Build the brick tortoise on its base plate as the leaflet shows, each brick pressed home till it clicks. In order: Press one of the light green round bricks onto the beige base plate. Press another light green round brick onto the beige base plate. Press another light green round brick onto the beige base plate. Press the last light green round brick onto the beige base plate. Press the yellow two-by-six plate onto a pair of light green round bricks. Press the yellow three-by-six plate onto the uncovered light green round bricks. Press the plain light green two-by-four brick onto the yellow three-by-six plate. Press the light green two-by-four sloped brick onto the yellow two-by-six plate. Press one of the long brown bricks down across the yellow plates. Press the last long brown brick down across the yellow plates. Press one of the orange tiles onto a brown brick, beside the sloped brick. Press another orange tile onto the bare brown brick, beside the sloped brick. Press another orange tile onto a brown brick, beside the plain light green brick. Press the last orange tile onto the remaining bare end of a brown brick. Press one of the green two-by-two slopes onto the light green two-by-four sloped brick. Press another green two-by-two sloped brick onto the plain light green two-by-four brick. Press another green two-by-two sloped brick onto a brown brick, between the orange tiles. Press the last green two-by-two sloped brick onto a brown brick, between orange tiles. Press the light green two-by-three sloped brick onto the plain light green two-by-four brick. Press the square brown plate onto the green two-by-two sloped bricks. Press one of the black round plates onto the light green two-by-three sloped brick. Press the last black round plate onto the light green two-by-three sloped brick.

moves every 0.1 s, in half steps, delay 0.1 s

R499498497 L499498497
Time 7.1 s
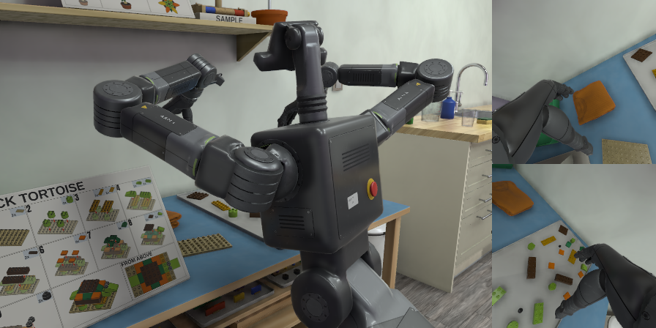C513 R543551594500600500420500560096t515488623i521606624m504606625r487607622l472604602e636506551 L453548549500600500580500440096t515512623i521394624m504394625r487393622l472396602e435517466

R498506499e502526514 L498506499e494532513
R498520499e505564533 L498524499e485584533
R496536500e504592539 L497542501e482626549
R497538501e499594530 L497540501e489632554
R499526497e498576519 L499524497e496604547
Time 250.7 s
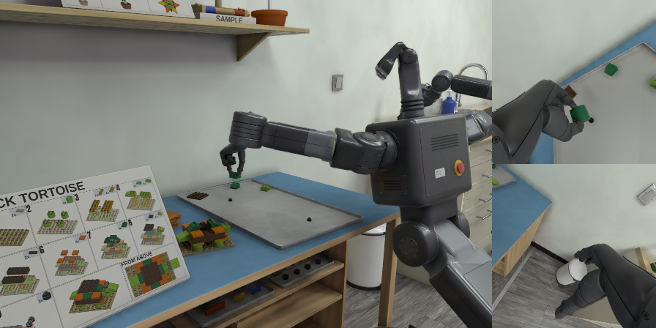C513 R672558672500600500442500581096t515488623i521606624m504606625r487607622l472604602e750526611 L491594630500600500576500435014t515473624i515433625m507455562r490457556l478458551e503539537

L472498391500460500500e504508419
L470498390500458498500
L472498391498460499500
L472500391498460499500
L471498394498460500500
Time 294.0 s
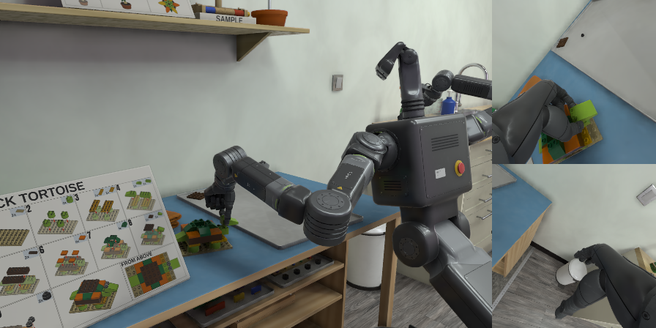C513 R672558672500600500442500581096t515488623i521606624m504606625r487607622l472604602e750526611 L486605538500600500535500406014t514473624i515433625m507455562r490457556l478458551e546575463

L499504502
L499508502
L499508502
hold
L500504502
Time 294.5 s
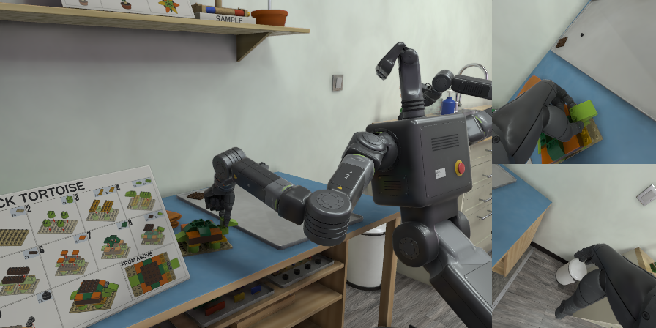C513 R672558672500600500442500581096t515488623i521606624m504606625r487607622l472604602e750526611 L486606538500600500534500406014t514473624i515433625m507455562r490457556l478458551e546575463

hold
hold
L499496502
L499490502
L499490502
hold
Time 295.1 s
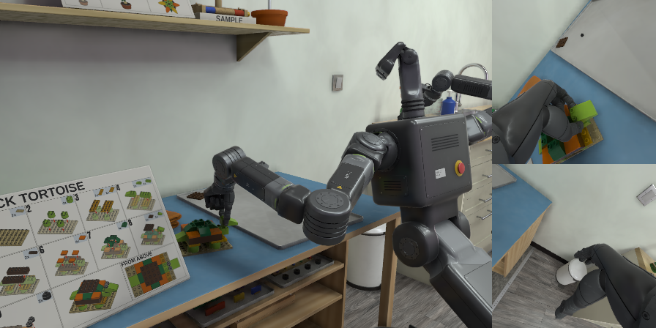C513 R672558672500600500442500581096t515488623i521606624m504606625r487607622l472604602e750526611 L486605538500600500534500406014t514473624i515433625m507455562r490457556l478458551e545575463

hold
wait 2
L502500501500496500500e504510501
L502502501500490500500
L502504501
L500504502
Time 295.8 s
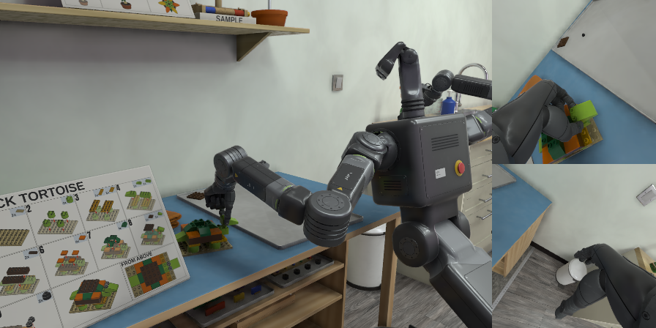C513 R672558672500600500442500581096t515488623i521606624m504606625r487607622l472604602e750526610 L486605538500600500537500407014t514473624i515433625m507455562r490457556l478458551e546576463

L500504502
L500504502
L500504502t505467487
L500504502
hold
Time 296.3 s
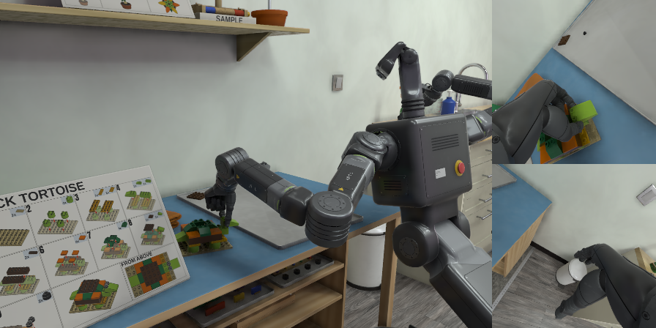C513 R672558672500600500442500581096t515488623i521606624m504606625r487607622l472604602e750526611 L487606538500600500539500408014t514473624i515433625m507455562r490457556l478458551e547576463

hold
L499506502
L499512502
L500516500
L500518500
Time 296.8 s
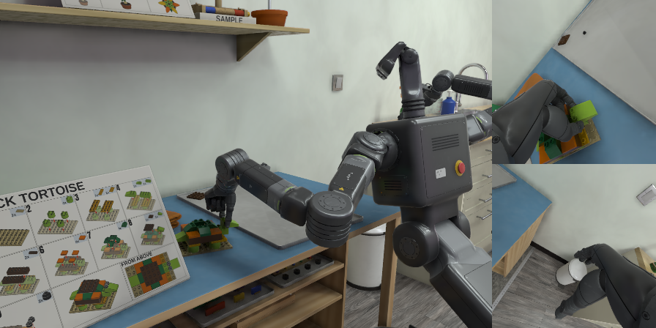C513 R672558672500600500442500581096t515488623i521606624m504606625r487607622l472604602e750526611 L487607538500600500539500408014t514473624i515434625m507455562r490457556l478458551e547576463

hold
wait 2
L500508500t503475491i504524491
L500502500t501491498i501509498
L500500500t500501500i500499500
L500498500t500501500i500499500
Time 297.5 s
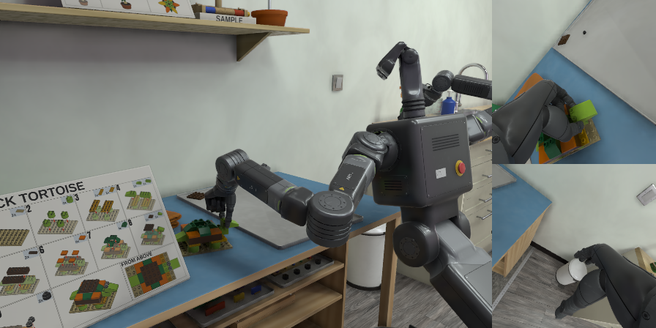C513 R672558672500600500442500581096t515488623i521606624m504606625r487607622l472604602e750526611 L487607538500600500539500408014t514474624i515433625m507455562r490457556l478458551e547576463

L500494500t500502500i500498500
L500488502t500502500i500499500
L499476502t500506500i500495500m500500502r500501501l500501501
L499464502t501508500i501492500m500501506r500502504e491498504
L499444502t501506500i501494500m500502507l501502505e483496508
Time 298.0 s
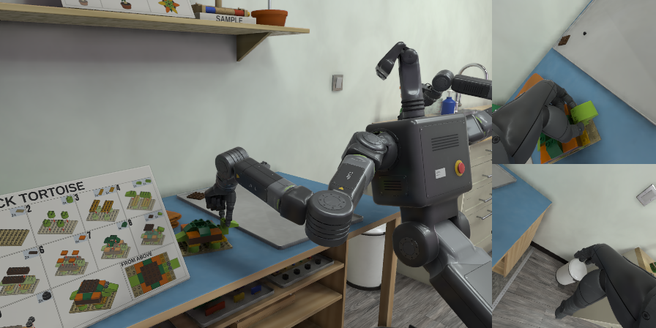C513 R672558672500600500442500581096t515488623i521606624m504606625r487607622l472604602e750526610 L487605538500600500538500408020t514477624i515429625m507455563r490457556l478458551e546575463

L500432502m500501507r500501507l500501503e481494508
L500448502m500500506l500500504
Lr500500504l500501504
L499498502t500499500r500500502l501501504
Lt500499500m500500501r500500502
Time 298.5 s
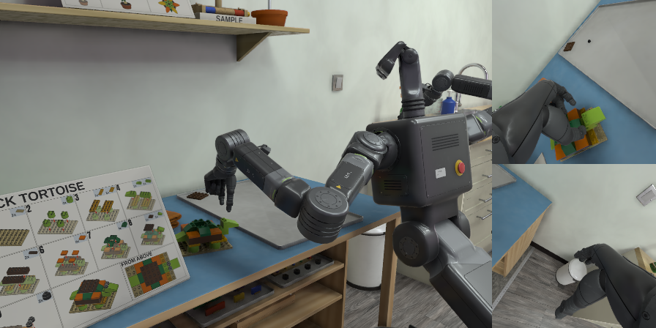C513 R672558672500600500442500581096t515488623i521606624m504606625r487607622l472604602e750526611 L487593538500600500539500408028t515483624i515424625m507457573r490459564l478460556e543574464

hold
Lm500500501l500500501
hold
Lt500503501i499496501
Lt500512502i499486502
Lt500522501i500477500
Lt500525498i500477497
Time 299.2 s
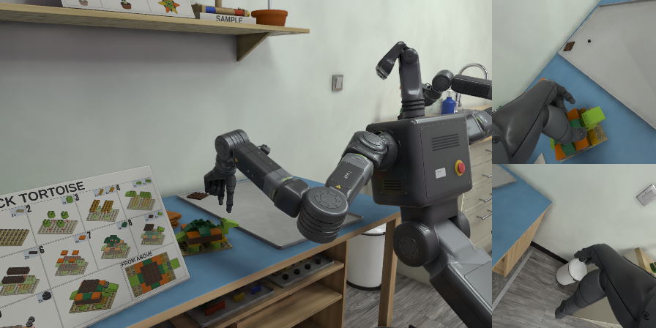C513 R672558672500600500442500581096t515488623i521606624m504606625r487607622l472604602e750526611 L487594538500600500539500408039t515490626i514414627m507457574r490459566l479461560e543574464

Lt501518497i501485497
hold
Lt500504499
hold
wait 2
L494500520t500498501i500507502
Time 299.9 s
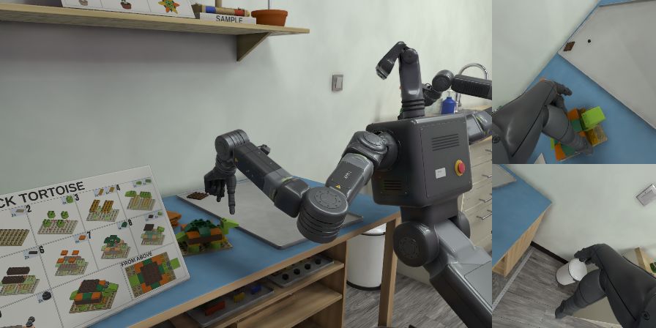C513 R672558672500600500442500581096t515488623i521606624m504606625r487607622l472604602e750526611 L487594538500600500538500408071t515512623i515395624m507457574r490459566l479461560e543574464

L487500542t500492501i500513501
L479502567t500488501i500516498
L475504584500502500500t500486501i500512495
L472504599i500510487e432462545
L470504608500502500500i501511485e425454557
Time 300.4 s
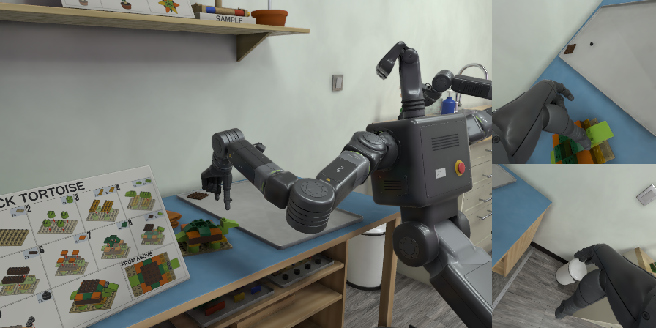C513 R672558672500600500442500581096t515488623i521606624m504606625r487607622l472604602e750526611 L483594549500600500538500408052t515502625i516412623m507457574r490459566l479461560e535569468

L466504611t500499497i501510488e425448567
L467504613500502500500t500496493i501510494e429446572
L467502613500502502500t500490486i500503498
L467504613500502502500t500489484i500504500
L467506615500502502500t500490487i500502500
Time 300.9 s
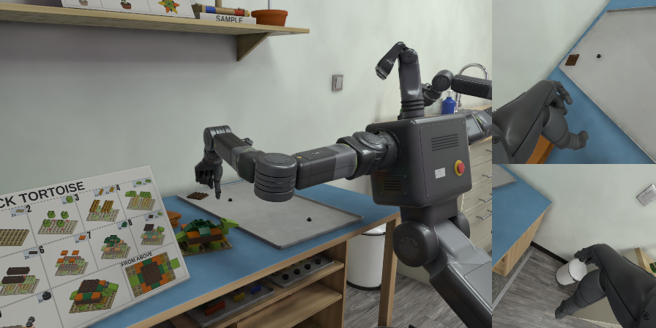C513 R672558672500600500442500581096t515488623i521606624m504606625r487607622l472604602e750526611 L475595576500600499536499407034t516491619i517427608m507457574r490459566l479461560e517557485

L467504613t501491493
L467504613502502500500t500500501i501504499e457456605
L466502611t501494499i502509497m500500497r500500498l500500498e466460609
L466502611500502502500t501498500i500499500m499500500r500501500l501500500
L466504611500502502500t501495497i500502499m500500499r500500499l500500499
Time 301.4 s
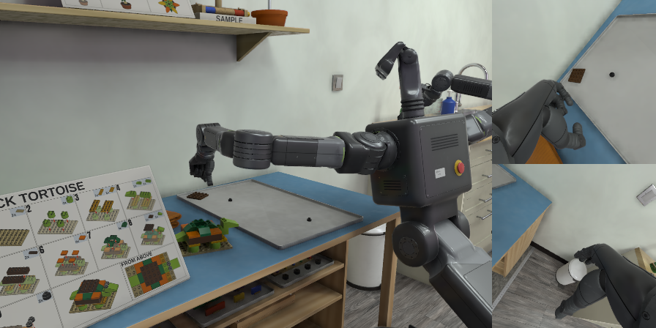C513 R672558672500600500442500581096t515488623i521606624m504606625r487607622l472604602e750526610 L467597603501600500535499406021t516481608i518432607m507457574r490459566l478461559e505545510

L467504613t501499500i499495502m500500502r500500501l500500501
L468504610502502501500
L466502611t500501500e504506631
L467506606500502502500e515514634
L471522595500502502500e522528630
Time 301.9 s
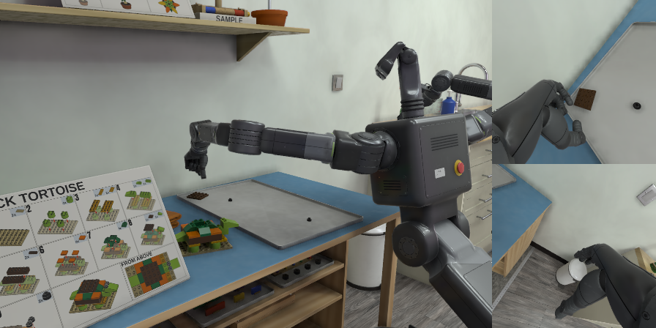C513 R672558672500600500442500581096t515488623i521606624m504606625r487607622l472604602e750526611 L459599631501600500533499406018t517477607i517430608m506457574r490460566l478461559e503544540

L477544577e527544617
L485558542e519544574
L493564516
L497554497
L499540496
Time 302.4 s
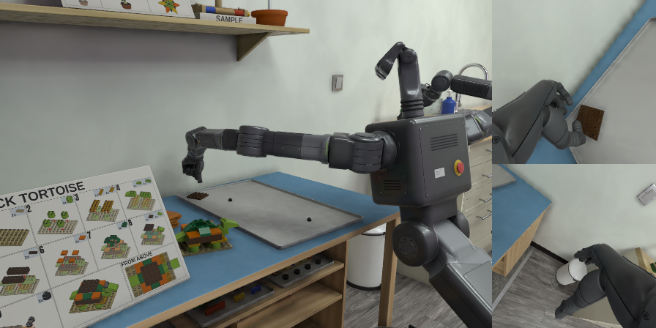C513 R672558673500600500442500581096t515488623i521606624m504606625r487607622l472604602e751526610 L454609647500600499532499405019t517477606i517430608m506457575r490460566l478461559e508553563

L500520498
hold
hold
hold
hold
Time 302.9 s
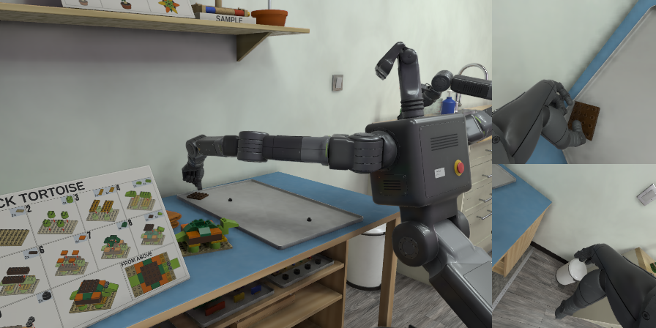C513 R672558672500600500442500581096t515488623i521606624m504606625r487607622l472604602e750526610 L454615647500600500532500405019t517477606i517430608m506457575r490460566l478461559e508556564

hold
hold
L501496494
hold
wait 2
L501514498
